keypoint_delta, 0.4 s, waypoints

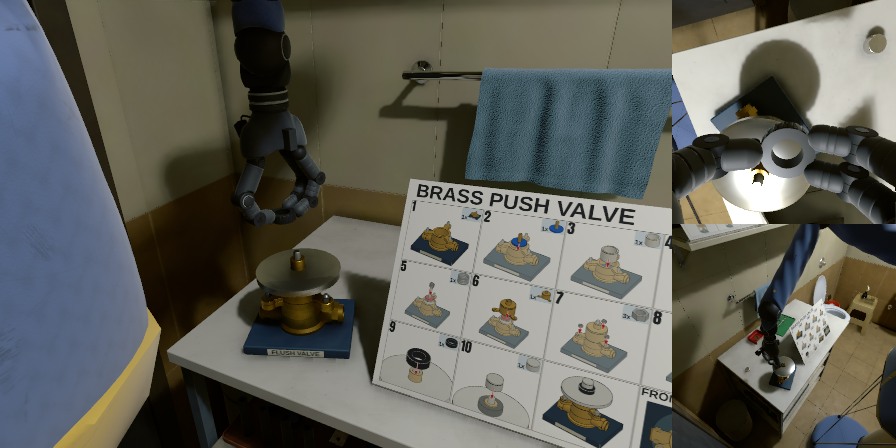R -103 291 669, 1 100 -1, 70 0 72, 33, tips 0 -28 158, 15 27 160, -15 27 160. Camera 1276, -2 42 91, 100 4 0

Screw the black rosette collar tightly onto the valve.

R523512443513500508488500490t500510496i500490496m500491496
